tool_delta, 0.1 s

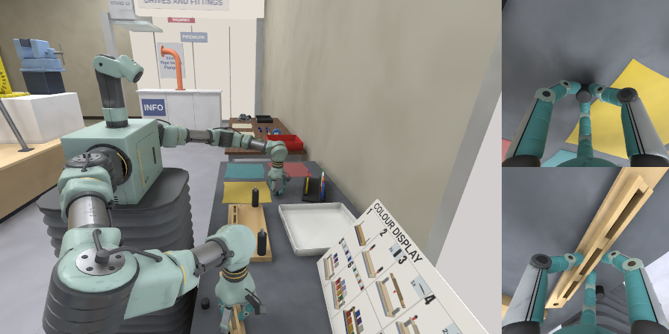R -30 591 439, 0 100 0, -98 0 -19, 35, tips 0 -12 141, 18 24 148, -23 25 148. L 143 601 1154, 0 100 0, -46 0 -89, 15, tips 0 14 145, 15 -8 146, -14 -9 145. Base. Camera 617, 1 37 93, 100 -1 0

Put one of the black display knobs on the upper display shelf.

R500502502500500500504t500499499i502500500m498500500 L500500500500500500515t500471480i462524463m537519467 B500500500
